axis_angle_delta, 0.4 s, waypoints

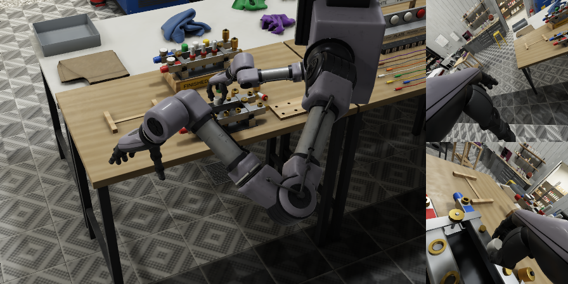R 387 -460 91, 4 0 -100, 86 -50 4, 26, tips 14 26 124, 22 67 126, 5 68 126, -12 43 56, -28 40 51. L 480 400 458, 0 0 -100, -82 57 0, 96, tips 15 12 123, 26 -105 124, 5 -106 125, -16 -106 122, -40 -102 103. Base. Camera 202 1417 1335, 8 -79 -61, -99 -10 -1

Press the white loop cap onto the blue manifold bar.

right position: -0.1 -0.1 1.3; rotation: 0.07 0.99 -0.07 0.4; gripper: 4.0; thumb: 0.1 -0.6 0.0; index: 0.1 0.8 -0.1; middle: 0.0 0.7 -0.1; ring: 0.0 -0.1 0.5; little: 0.1 -0.2 0.5
left thumb: 0.0 0.0 0.0
